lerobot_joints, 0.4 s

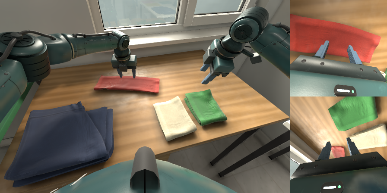R joints 70 49 -54 108 69 -98 -36, 510 -232 939, 35 6 -94, -93 10 -34, 50. L joints 95 9 -112 49 100 -65 -145, 656 92 831, 25 -3 -97, -9 -100 1, 60. Torso joints 300. Base. Head 0 46. Camera 110 0 1230, 70 0 -72, 0 -100 0
{"right_j1.pos": 70.3, "right_j2.pos": 49.1, "right_j3.pos": -53.6, "right_j4.pos": 107.6, "right_j5.pos": 69.5, "right_j6.pos": -98.3, "right_j7.pos": -35.6, "right_grip.pos": 45, "left_j1.pos": 94.8, "left_j2.pos": 9.2, "left_j3.pos": -112.3, "left_j4.pos": 49.3, "left_j5.pos": 100.0, "left_j6.pos": -64.7, "left_j7.pos": -145.4, "left_grip.pos": 54, "t1.pos": 300.3, "forward.pos": 0.0, "left.pos": 0.0, "turn_left.pos": 0.0, "pan.pos": -0.1, "tilt.pos": 45.8}

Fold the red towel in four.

{"right_j1.pos": 70.3, "right_j2.pos": 49.0, "right_j3.pos": -53.6, "right_j4.pos": 107.6, "right_j5.pos": 69.4, "right_j6.pos": -98.3, "right_j7.pos": -35.7, "right_grip.pos": 45, "left_j1.pos": 94.0, "left_j2.pos": 8.0, "left_j3.pos": -112.7, "left_j4.pos": 47.3, "left_j5.pos": 100.4, "left_j6.pos": -64.3, "left_j7.pos": -146.2, "left_grip.pos": 54, "t1.pos": 300.3, "forward.pos": 0.0, "left.pos": -0.1, "turn_left.pos": 0.0, "pan.pos": -0.1, "tilt.pos": 45.7}
